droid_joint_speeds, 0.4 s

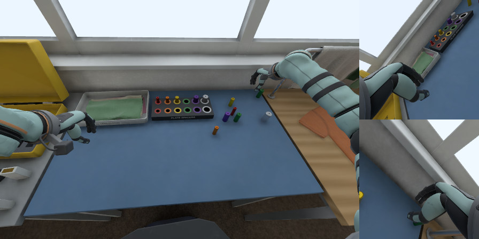R joints 59 70 -33 73 82 -67 39, 672 -451 92, 5 0 -100, 99 -10 5, 33, tips 13 17 105, 18 62 105, 3 62 106. L joints 51 71 -22 142 95 -111 97, 441 206 148, 0 0 -100, -98 17 0, 20, tips 13 -23 105, 18 -55 105, 3 -56 105. Torso joints 150. Base. Head -8 38. Camera 209 -13 492, 60 -11 -79, -14 -99 4

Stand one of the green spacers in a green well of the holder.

[0.11, -0.11, 0.10, -0.69, 0.22, 0.11, -0.74, 0.59, 0.000, 0.000, 0.000, 0.000, 0.000, 0.000, 0.000, 0.000, 0.000, 0.00, 0.00, 0.00, 0.00, 0.00, 0.00, 0.00, 0.75, 0.000, 0.000, 0.000, 0.000, 0.000, 0.000, 0.000, 0.000, 0.000, 0.000, 0.000, 0.000, 0.000, 0.00, 0.00]
